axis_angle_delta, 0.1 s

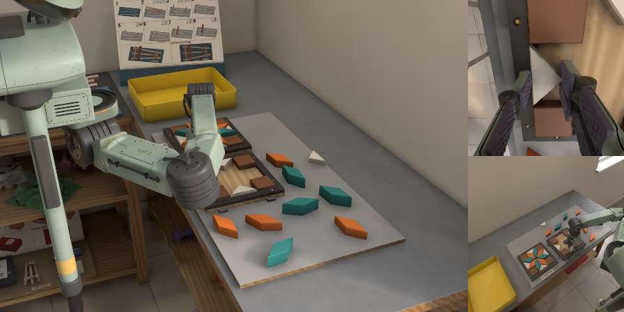R 512 11 54, 1 0 -100, 100 0 1, 32. Base. Camera 108 -1287 886, 31 81 -49, 93 -36 -1

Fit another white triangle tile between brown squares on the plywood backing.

rotation: 0.81 -0.58 -0.05 0.1; gripper: 4.3
base: 0.0 0.0 0.0
